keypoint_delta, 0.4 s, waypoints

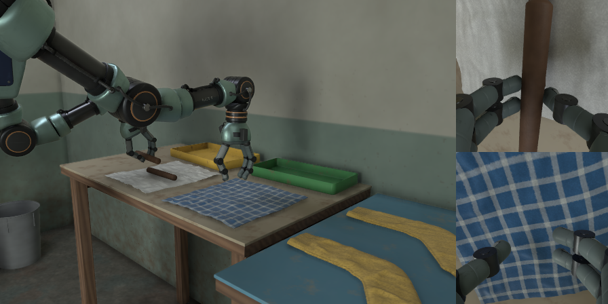R 17 304 1076, -3 100 -3, 84 4 55, 40, tips 0 -29 145, 12 28 146, -12 28 146. L -287 314 1359, 31 91 27, -69 41 -60, 17, tips 0 18 145, 12 -17 147, -12 -17 146. Base. Camera 382, 0 22 98, 100 0 0

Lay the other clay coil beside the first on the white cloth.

R500500499497500497504500502t500500500i500500500m500500500 L525530440527485526504494507t500492497i500507498m500506498 B500500500
